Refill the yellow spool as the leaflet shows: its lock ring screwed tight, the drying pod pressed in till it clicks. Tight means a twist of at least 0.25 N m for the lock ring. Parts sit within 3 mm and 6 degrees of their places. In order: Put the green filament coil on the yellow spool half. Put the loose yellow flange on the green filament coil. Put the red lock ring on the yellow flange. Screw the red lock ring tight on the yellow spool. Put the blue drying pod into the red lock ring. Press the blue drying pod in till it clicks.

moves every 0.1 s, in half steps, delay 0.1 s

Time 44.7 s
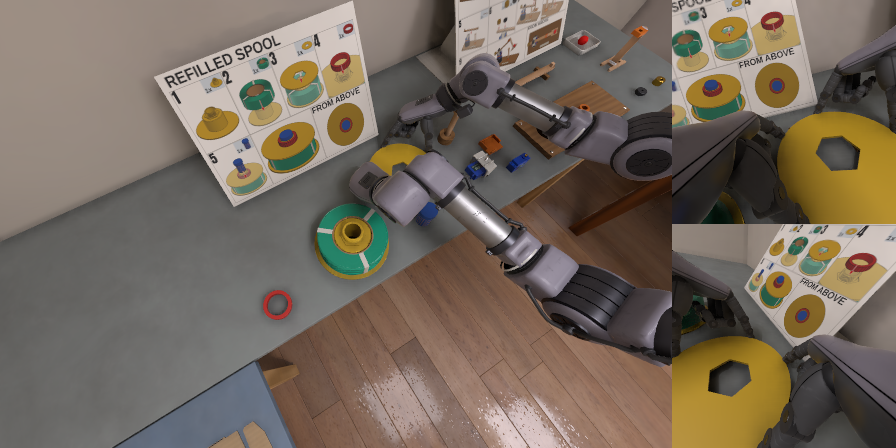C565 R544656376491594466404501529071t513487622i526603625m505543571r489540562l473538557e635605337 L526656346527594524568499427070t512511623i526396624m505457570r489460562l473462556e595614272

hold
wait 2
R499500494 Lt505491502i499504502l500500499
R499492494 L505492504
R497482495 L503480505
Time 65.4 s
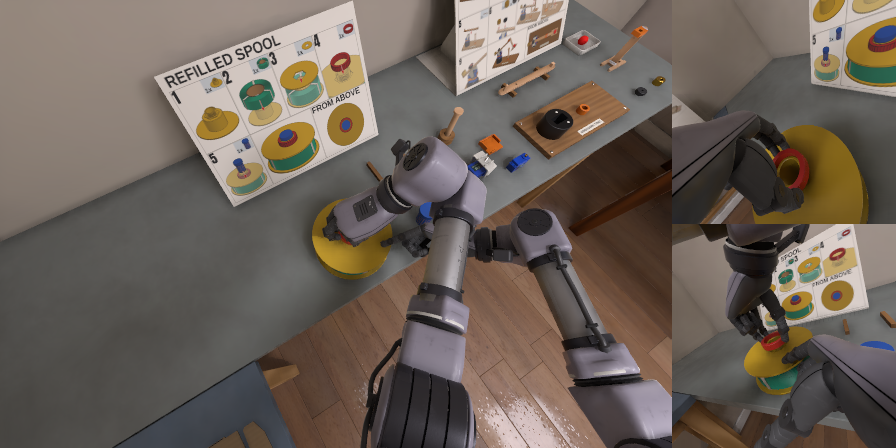C565 R535645295431554451444503583071t515488623i526604625m505543574r489540566l473538560e589593223 L509639312500600500597500525052t515487624i523421625m505420625r488457556l472460551e524591237

L500506500500466500500
L499506498500472500500
L499502498500506500500
L500502500499546498500
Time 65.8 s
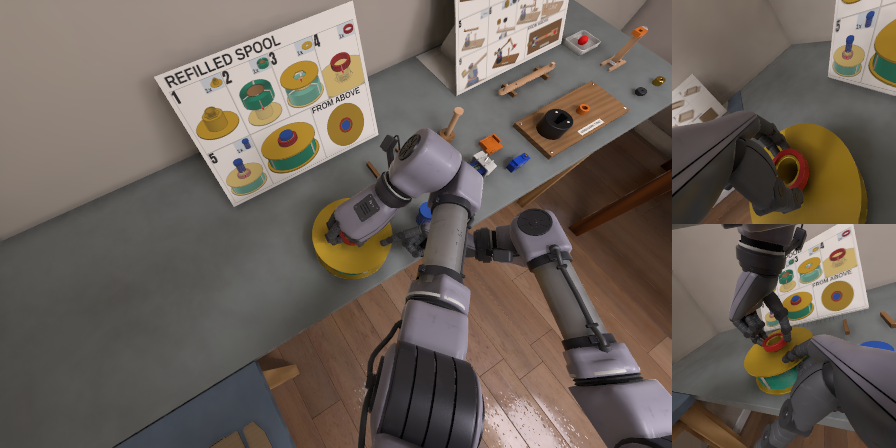C565 R535646295431554452444503583072t515488623i526606624m505543574r489540566l473538560e589593223 L509640312499600500589500545052t514487624i523421625m505419625r488457556l472460551e523582243

Ri500501500 L503502496499578498500
L503502496500596500500
Ri500499500 L503502496501608502500
R502514495 L503502496501608502500
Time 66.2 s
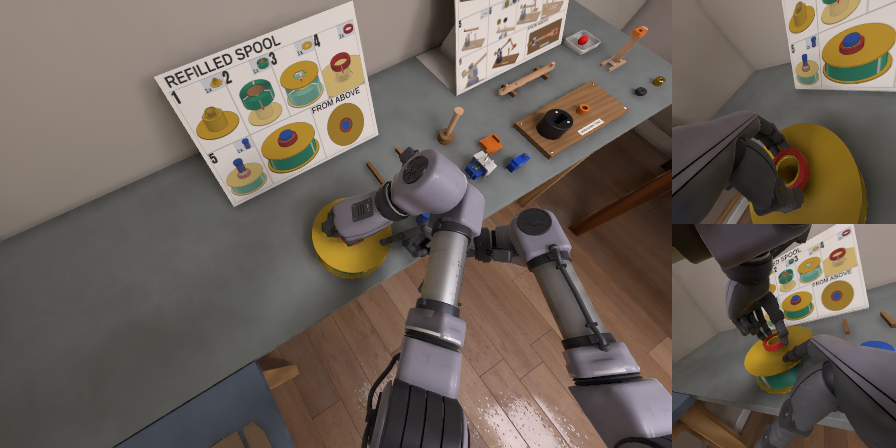C565 R535646295431554451444503583072t515488623i526607624m505543574r489540566l473538560e589593223 L509640312501600500600499496052t515487624i523420625m505420625r488457556l472460551e524599230

R502516495i500499500 L503502496500606500500
Ri500499500 L501502497500610500500
L501502497502608499500
Ri500499500 L502502495502606499500
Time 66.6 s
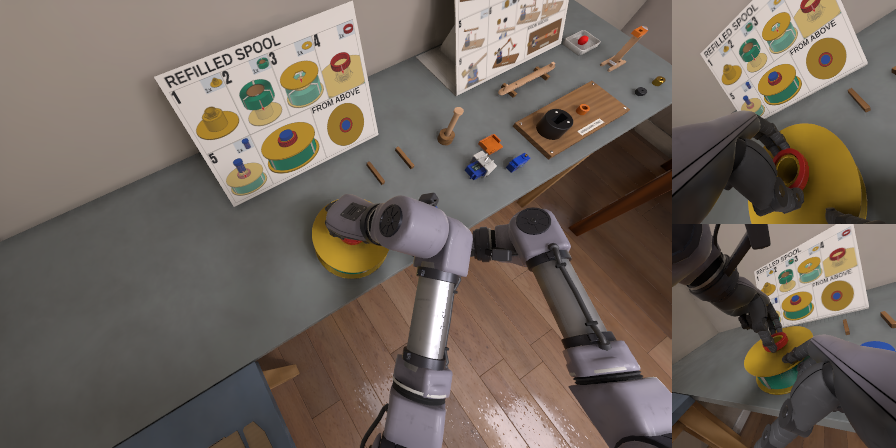C565 R535646295431554452444503583072t515488623i526605624m505543574r489540566l473538560e589592224 L509640312500600499567499426052t515487624i523421625m505420625r488457556l472460551e521613215

L500500496502608499500
L500500496502608499500
L501500497502606499500
L501500497500610500500
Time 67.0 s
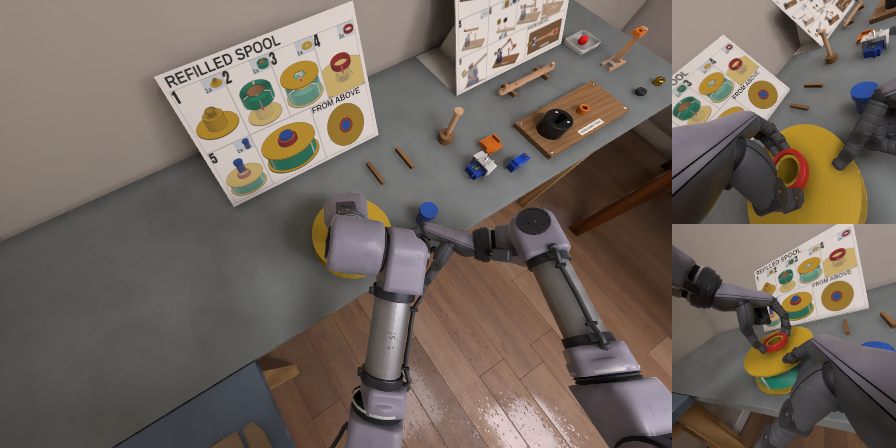C565 R535646295431554452444503583071t515488623i526605624m505543574r489540566l473538560e589592224 L509640312500600500495500400052t515487624i523421625m505420625r488457556l472460551e509618211

L501500497499610498500
L500500496501610497500
L500500496501610497500
Ri500499500 L499500498499608498500
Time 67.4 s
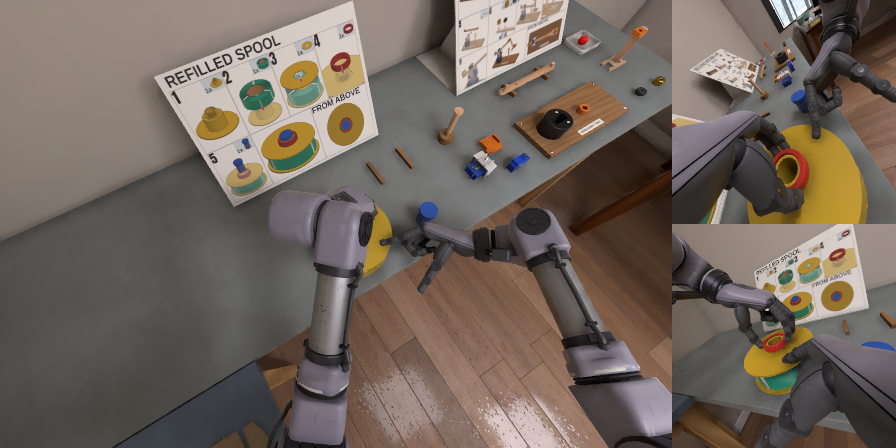C565 R535646295431554452444503583071t515488623i526605625m505543574r489540566l473538560e589592223 L509640311499600500425500434052t515487624i523421625m505420625r488457556l472460551e493614220

L499498498499608498500
L499498498499604498500
L501498497499590498500
L501498497499572498500
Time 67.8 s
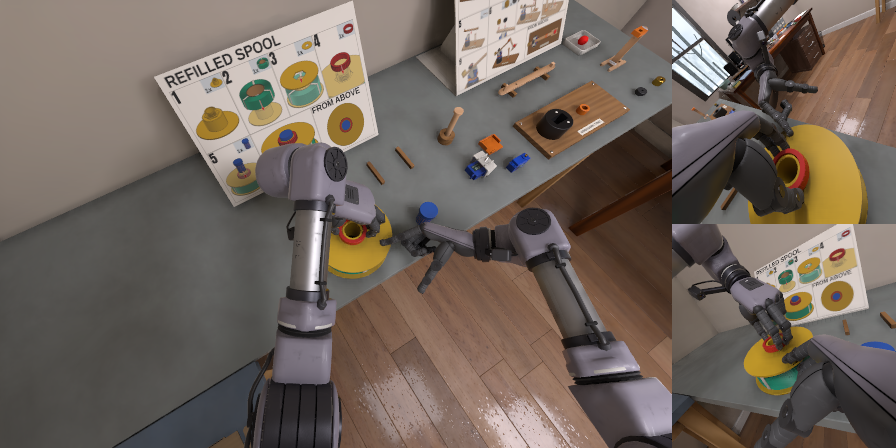C565 R535646295431554452444503583071t515488623i526605625m505543574r489540566l473538560e589592223 L509640311500600500400500506052t516487624i523421625m505420625r488457556l472460551e492598237

L501498497499542498500
hold
hold
R504518491
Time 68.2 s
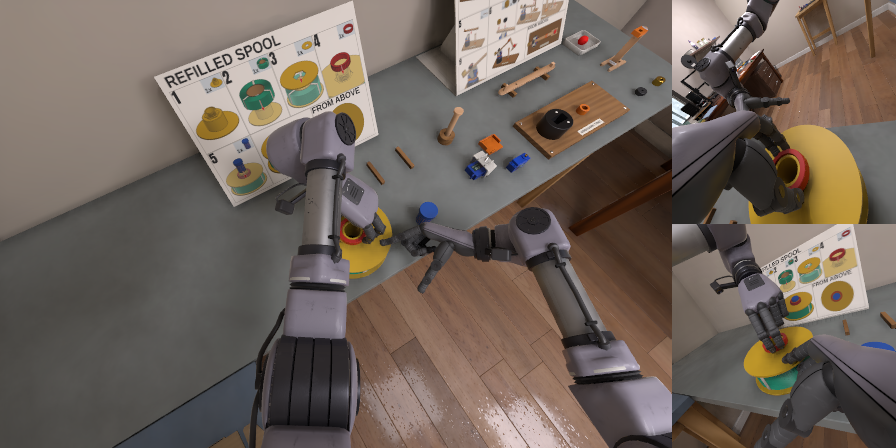C565 R535646295431554452444503583071t515488623i526604625m505543574r489540566l473538560e589592224 L509640311501600500408501538052t515487624i523421625m505420625r488457556l472460551e495587245

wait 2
L501502497
hold
Ri500500499
hold
Ri500501499 Lt500484498i500507499m500507499
L501500497t500494500i500503500m500503500
Ri500502499 L503498496500498500500t500501500i500499500m500499500
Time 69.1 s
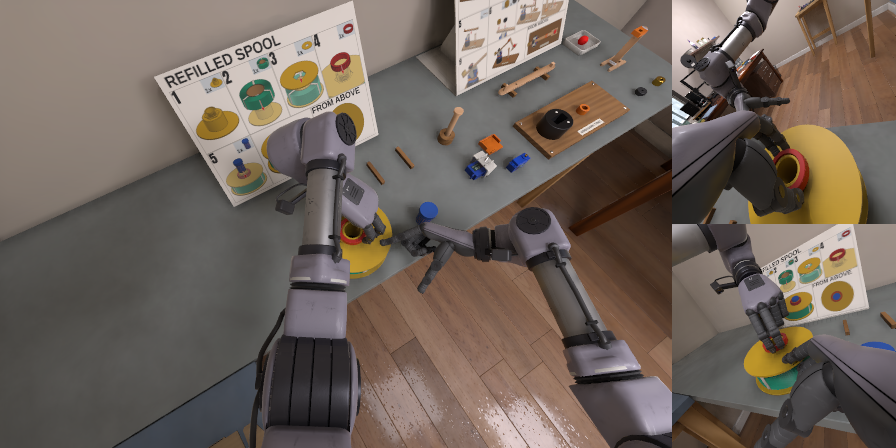C565 R535646295431554452444503583071t515488623i526605625m505543574r489540566l473538560e589592224 L509640311500600500408501538052t515487624i523421625m505420625r488457556l472460551e495586245

hold
Ri500503498 L502500499500496500500i500499500
L502500499500472500500t501500500i500499500m500499500
L502500499500440500500t500501500i500497500m500497500
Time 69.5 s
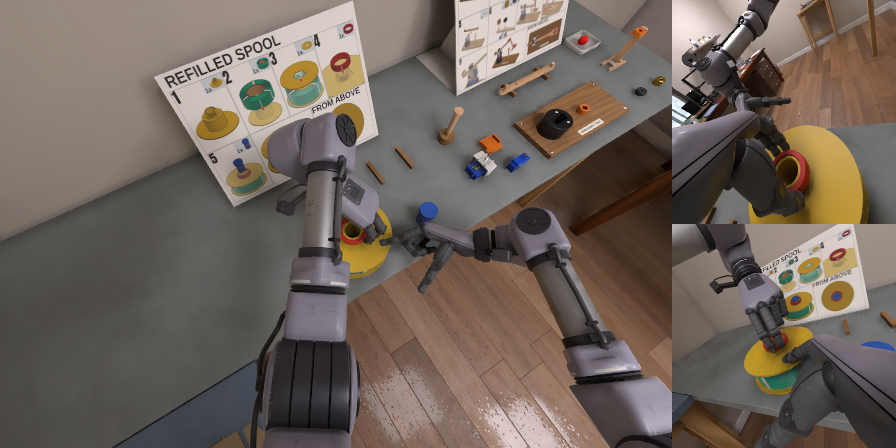C565 R535646295431554452444503583072t515488623i526605624m505543574r489540566l473538560e589592224 L509640311500600500407500537056t515490624i524420625m505419625r488457556l472460551e495588245

Ri500504498 L501502497498412501500t500505500i501494500m500494500r500501502l500501502
L501502497500394500500t500506500i501494500r500502506l500501504
L501502497500386500500t500504500r500503507l501502505
L502502499502384499500t500501500r500502506l500502505
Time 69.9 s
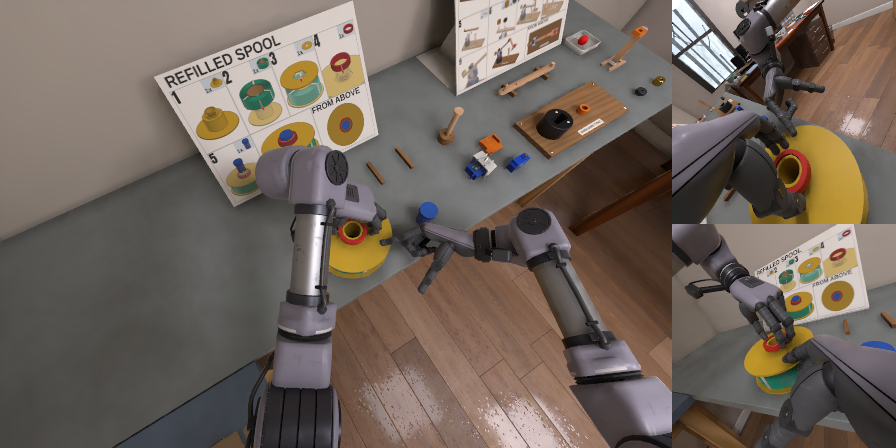C565 R535646295431554452444502583072t515488623i526606624m505543574r489540566l473538560e589592224 L509640311499600500402499479065t515494624i524414625m505414625r488458558l472461553e490605231

Ri500504498 L503500501502382499500t500499500r500501505l500501504
L500502500502386499500r500500503l500500503
L498502501500386500500
L498502501501384502500
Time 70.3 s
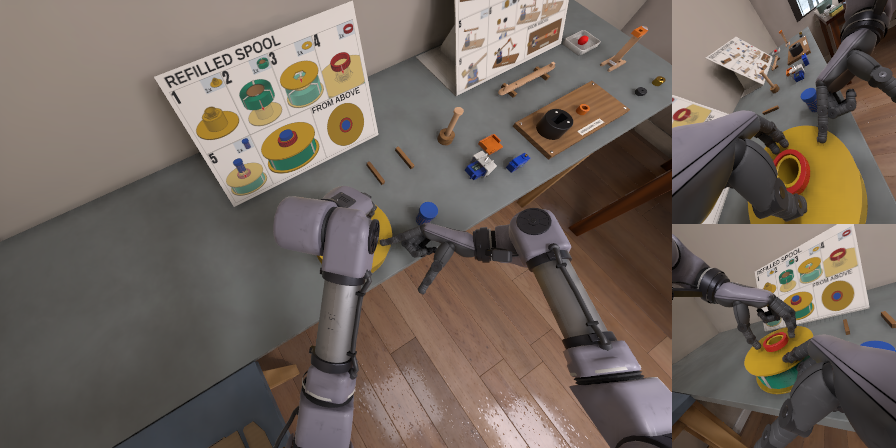C565 R535646295431554452444502583072t515488623i526607624m505543574r489540566l473538560e589592224 L509640311501600500452500412067t515494624i524413625m505413625r489460565l473462558e498617215

L500502500499384503500
L500502500499386503500
L501500502500384504500r500500501
L500500500500386504500
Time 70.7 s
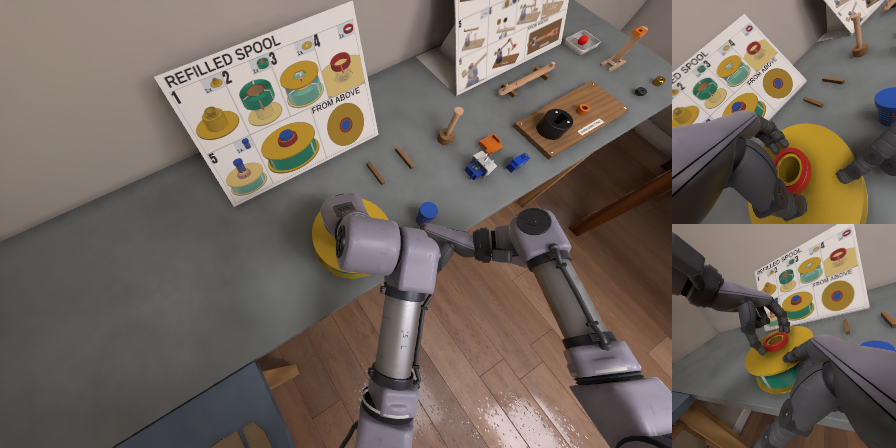C565 R535646295431554452444502583072t515488623i526607624m505543574r489540566l473538560e589592224 L509640312502600500536499407067t515494624i524413625m505413625r489460565l473462559e516617212

Ri500504498 L500500500499386503500
L500500500497386504500
L499498498497384504500
L499496498497384504500t500498500i500501500m500501500
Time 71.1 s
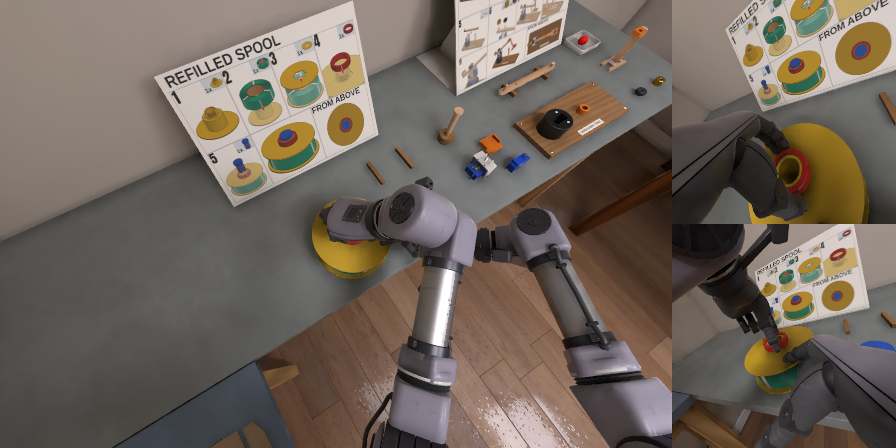C565 R535646295431554452444502583072t515488623i526607624m505543574r489540566l473538560e589592224 L509640312501600501594499465067t515494624i524413625m505413625r489460566l473462559e524607223

L499498498498394501500t500495500i500504500m500505500
L499496498498414501500t500491500i499508500m500508500
L497498495496444502500t500495500i500505500m500505500
Lt500501500i500505500m500505500
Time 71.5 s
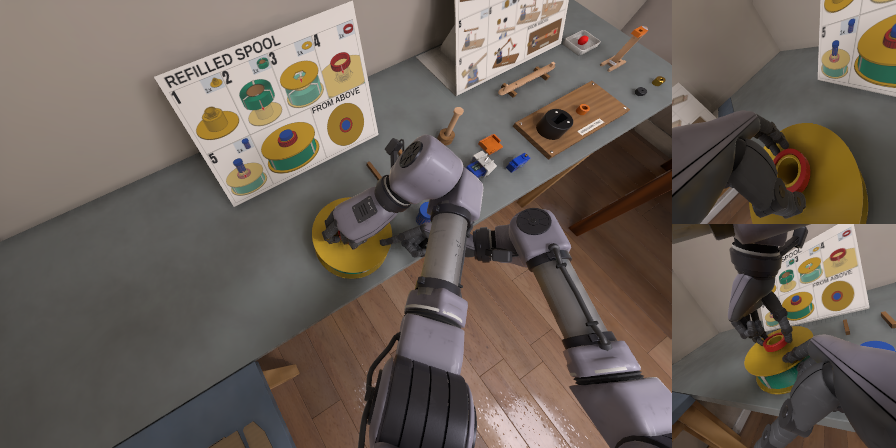C565 R535646295431554452444502583072t515488623i526607624m505543574r489540566l473538560e589592224 L508640312500600501592500540058t515490624i524417625m505417625r489460566l473462559e523586241

Lt500499500i500501500m500501500
Ri500505497 L498500496500508500500t501491500i500503500m500503500r500500498l500500499
L500500500500528500500t501483499i500506500m500506499r500500497l500500497
L502502499500552500500t501480498i499507499m500507498r500500497
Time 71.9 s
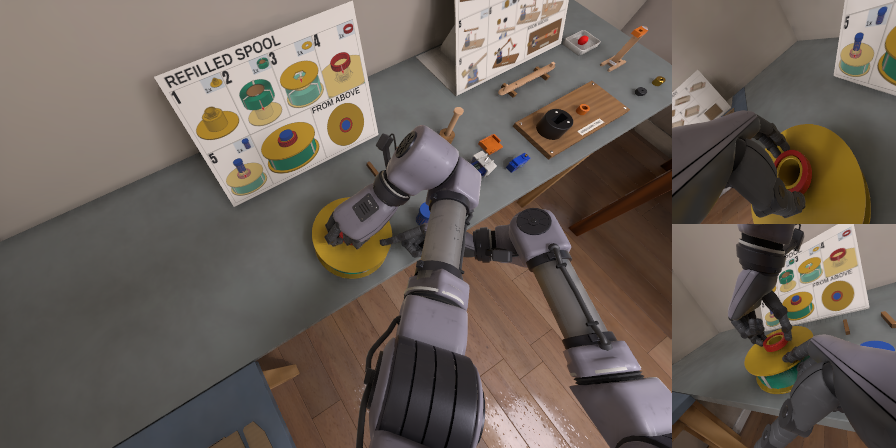C565 R535646295431554452444502583072t515488623i526607624m505543574r489540566l473538560e589592224 L508640312499600500589500546055t515490624i523421625m505421625r489460566l473462559e523582243

L500502500500576500500t501482498m500507498r500500497
L499502498500594500500t501481498i499509499m500510498r500500497l500500498
L499502498500604500500r500500497l500500498
L502502499500606500500r500500497l500500498
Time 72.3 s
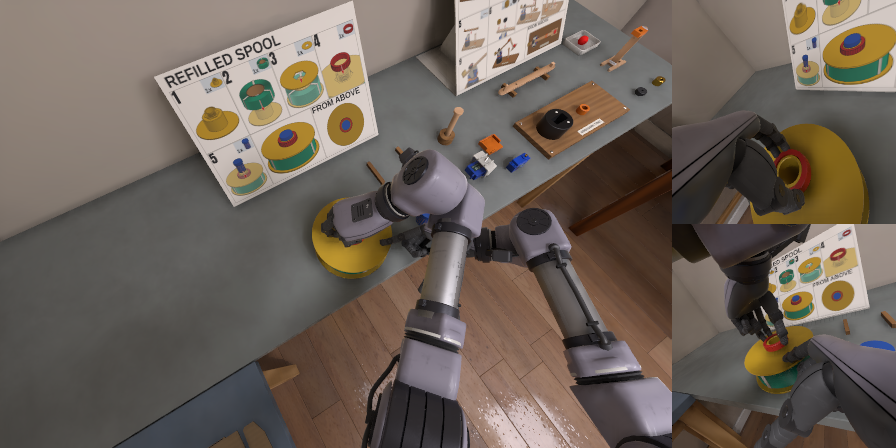C565 R535646295431554451444502583072t515488623i526607624m505543574r489540566l473538560e589592224 L508640312500600500600500496052t515488625i523421625m505421625r489460562l473462556e524599230

L502502499500606500500t500481497r500499497l500499498
L501502497502606499500
L501502497502608499500r500499498l500499498
L501502497503608501500
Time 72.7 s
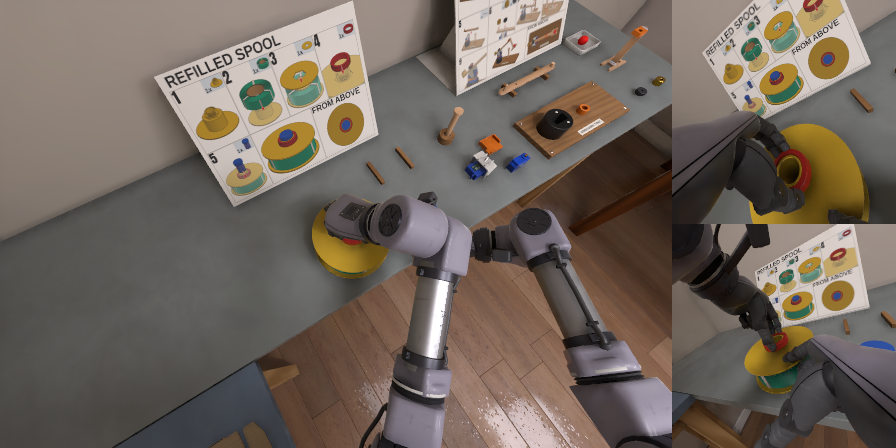C565 R535646295431554452444502583072t515488623i526607624m505543574r489540566l473538560e589592224 L509640312500600500568499427052t515488625i523421626m505421625r488459558l473461553e521613215

L501502497502606499500
L501502497500606500500r500499499l500499499
L501502497500606500500
L503502496499608498500
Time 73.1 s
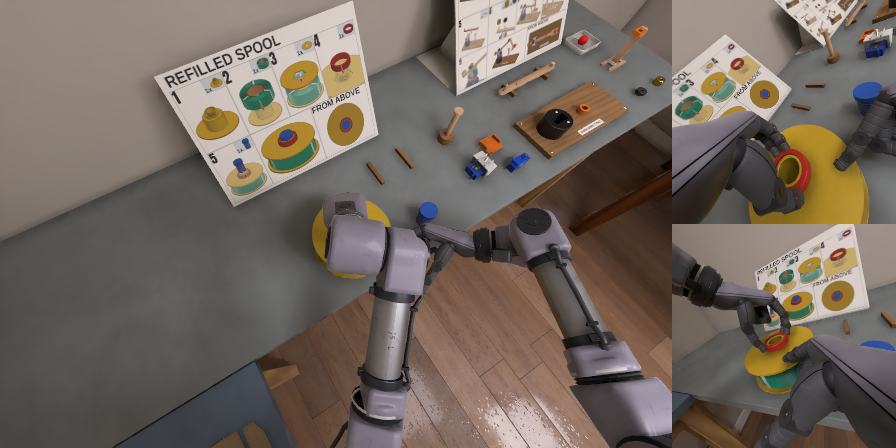C565 R535646295431554452444502583072t515488623i526607624m505543574r489540566l473538560e589592224 L509640312500600500496500400052t515488624i523421626m505421625r488459557l472461552e509618212

L501500497499608498500
L500502496499606498500
L500500496498606496500
L498500496498608496500
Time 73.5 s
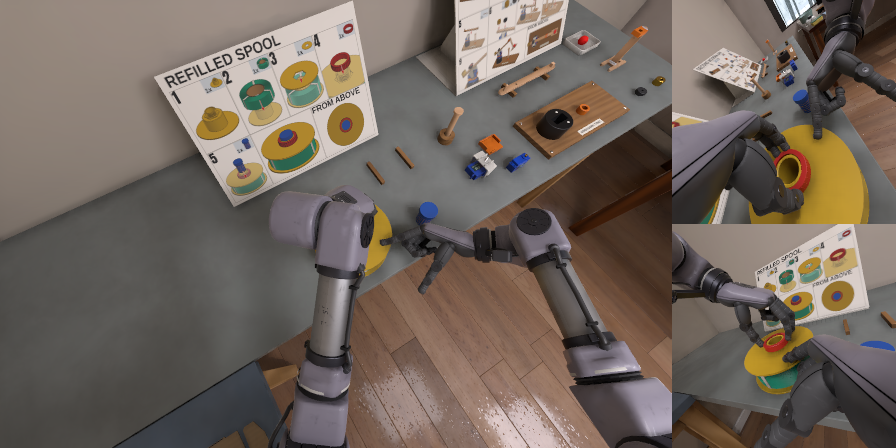C565 R535646295431554452444502583072t515488623i526607624m505543574r489540566l473538560e589592224 L509640312499600501427500432052t514488624i523421626m505421625r488458556l472460551e493614220

R503514494 L498500496499608498500
L498500496499604498500
L500500496497592499500
L501500497498572501500
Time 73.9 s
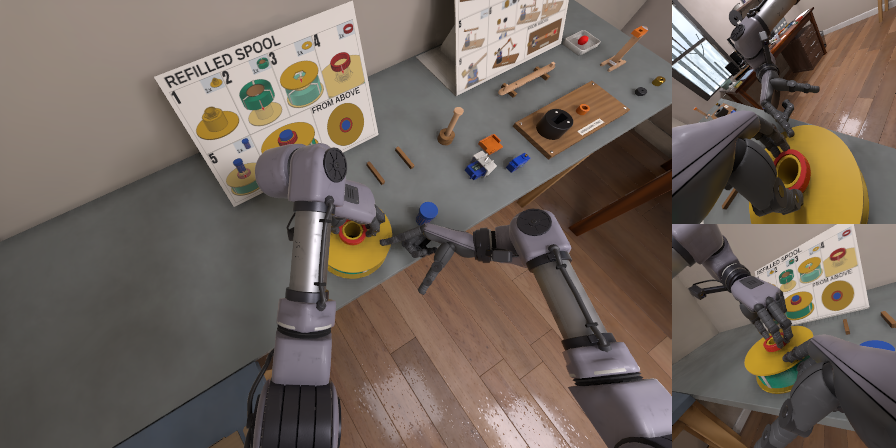C565 R535646295431554452444503583073t515488623i526607624m505543574r489540566l473538560e589593223 L509640311500600500400500505052t514488624i523421626m505421625r488458556l472460551e491598237

L501500497500544500500
R502516495 L501500497500516500500
hold
hold
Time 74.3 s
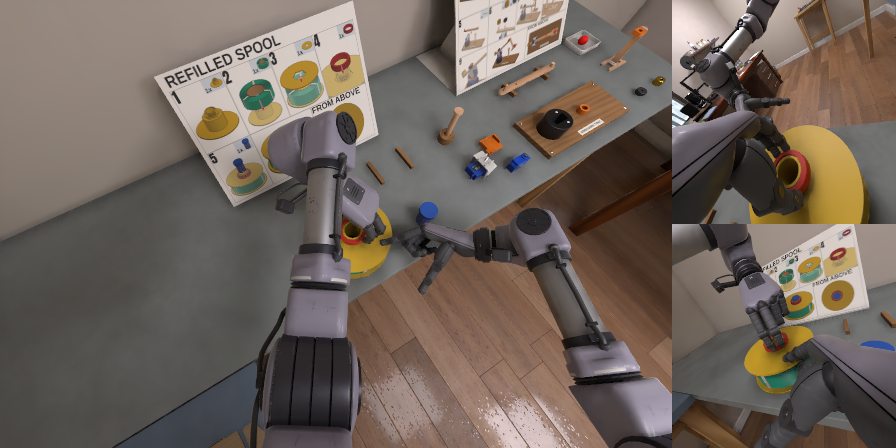C565 R535646295431554451444503583072t515488623i526607624m505543574r489540566l473538560e589592224 L509640311501600500408501540052t514488624i523422626m505421625r488458556l472460551e496586245

Lt502484498i500507499m500508498r500499499
L501500497500498500500t501493500i500503500m500503500r500499500
L501500497500496500500t500501500i500499500m500499500r500501500
L499500498500490500500r500501501
L500500500500464500500i500499500m500499500
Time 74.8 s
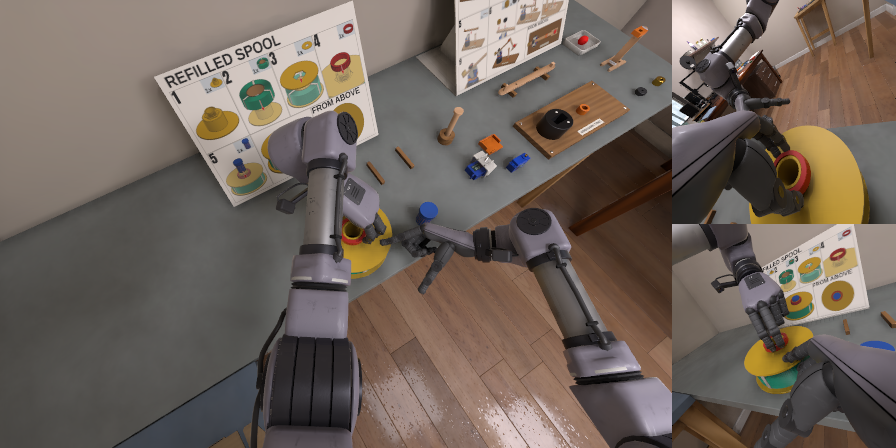C565 R535646295431554452444503583072t515488623i526607624m505543574r489540566l473538560e589592224 L509640311501600500408501539054t513490624i523422626m505420626r488457556l472460551e496586245

L500502500498434501500t501500500i500499500m500499500
L501504497500408500500t500502500i500498500m500498500
L502502499500390500500t501506500i501493500m500494500r500501502l500501502
L502502499500384500500t501505500i501492500m500493500r500501505l500501504
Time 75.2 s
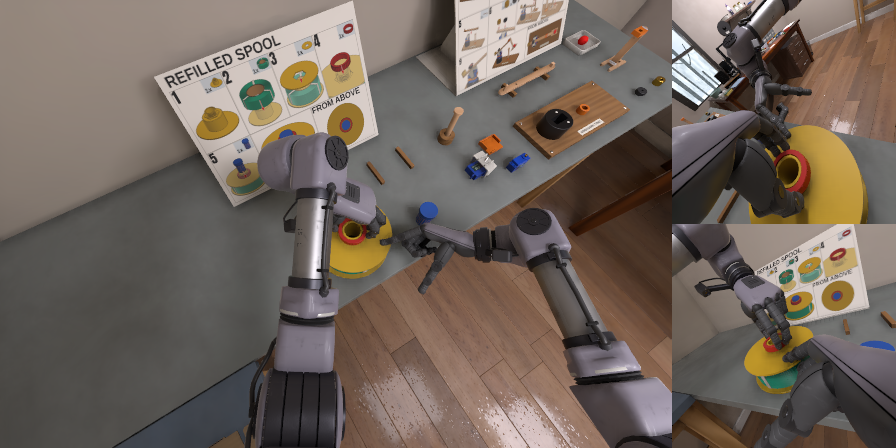C565 R535646295431554452444503583072t515488623i526607624m505543574r489540566l473538560e589592224 L509640311500600500400500496057t514491624i524419626m505418626r488458557l472460551e491600235

L501502502502382499500t501502500i501495500m500495500r500501505l500501504
L501502502502382499500r500501506l500501505
L500500500502382499500l500501504
L501500502501382502500r500500503l500501503
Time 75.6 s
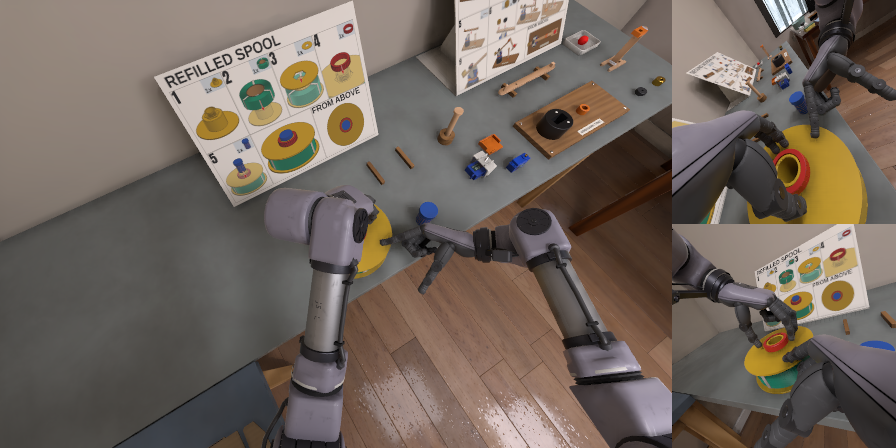C565 R535646295431554452444503583072t515488623i526607624m505543574r489540566l473538560e589592224 L509640311501600499437500422068t514495624i524412626m505412626r489460562l473462556e494615218

L500500500501384502500r500500502
L500500500501384502500l500500501
L498500501500386504500
L501500502500384504500
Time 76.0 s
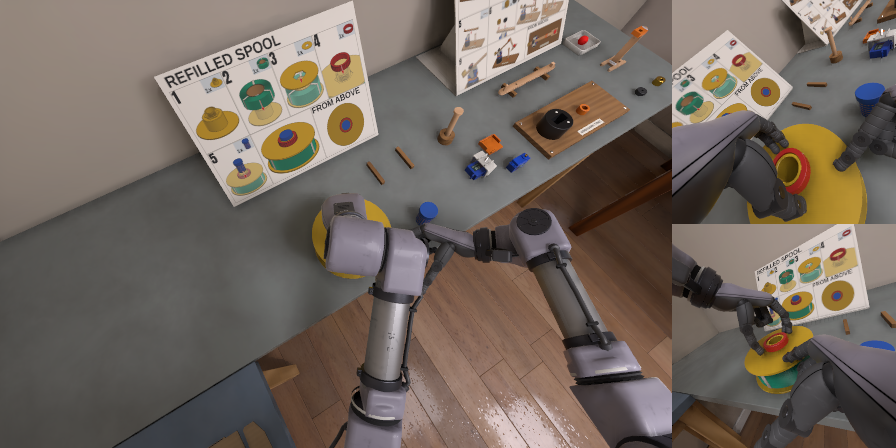C565 R535646295431554452444503583073t515488623i526607624m505543574r489540566l473538560e589592224 L509640311502600500519499402068t515495624i524412626m505412626r489460566l473462559e513618211

L501500502499384503500
L500498500499382503500
L497498499500384504500
L499498498499384503500
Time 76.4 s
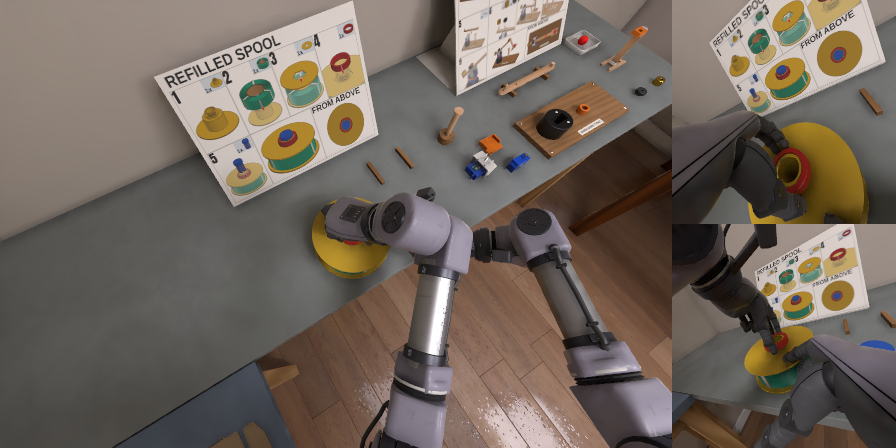C565 R535646295431554452444502583073t515488623i526607624m505543574r489540566l473538560e589592224 L508640312501600500587499450068t515495624i524412626m505412626r489460566l473462559e523609220

L499498498499388503500t500498500m500502500
L497496499498398501500t500494500i500504500m500505500
Ri500504498 L499496498498416501500t500491500i499507500m500509500
L498498496498450501500t500495500i499510500m500505500
